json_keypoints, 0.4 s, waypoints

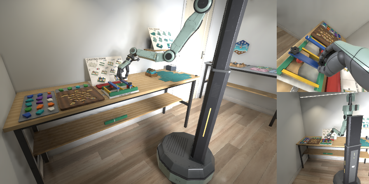R 658 159 119, 0 1 -100, 51 86 1, 24, tips 20 36 148, 32 79 150, 8 78 150, -14 52 67. Base. Camera -40 1166 488, 43 -81 -39, -88 -47 1
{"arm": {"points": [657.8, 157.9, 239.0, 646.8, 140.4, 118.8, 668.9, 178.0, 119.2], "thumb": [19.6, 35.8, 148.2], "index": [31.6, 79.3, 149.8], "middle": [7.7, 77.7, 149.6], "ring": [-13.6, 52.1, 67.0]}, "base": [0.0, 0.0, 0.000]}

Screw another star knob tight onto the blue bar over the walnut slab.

{"arm": {"points": [727.4, 217.6, 255.4, 721.6, 207.7, 135.1, 737.3, 231.6, 135.7], "thumb": [21.7, 63.5, 138.1], "index": [29.2, 64.6, 145.5], "middle": [7.4, 64.1, 144.2], "ring": [-13.5, 52.1, 66.9]}}
